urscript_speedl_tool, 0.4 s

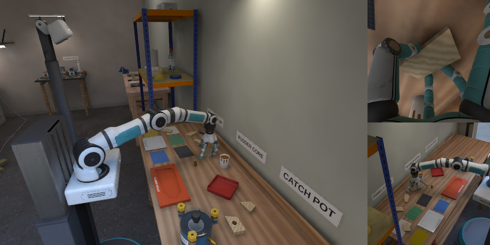R 166 757 1212, 0 100 0, 97 0 -26, 55, tips 0 -36 147, 109 -35 132, 21 29 146, -21 29 146, -109 -35 132. Base. Camera 780, -1 40 92, 100 1 0

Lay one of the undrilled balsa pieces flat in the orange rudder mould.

speedl(in_tool([0.000, 0.000, -0.014, 0.00, 0.00, 0.00]), a=5)
rq_move(190)
set_thumb([0.000, 0.000, 0.000])
set_index([-0.018, 0.005, 0.013])
set_middle([0.000, 0.000, 0.000])
set_ring([0.000, 0.000, 0.000])
set_little([0.018, 0.005, 0.013])
set_base([0.000, 0.000, 0.000])
